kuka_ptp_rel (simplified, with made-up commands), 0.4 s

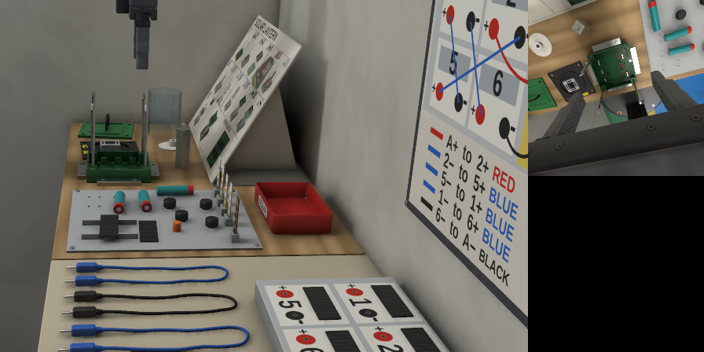R joints -1 25 90 0 65 0, 478 6 1026, 0 0 -100, 1 -100 0, 91. Torso joints 520. Base. Camera 425 -1413 1283, 19 93 -31, 98 -18 7

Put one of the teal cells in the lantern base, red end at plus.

PTP_REL {A1 8.17, A2 9.74, A3 -3.00, A4 -0.33, A5 -6.85, A6 -10.12}
GRIP(33.4)
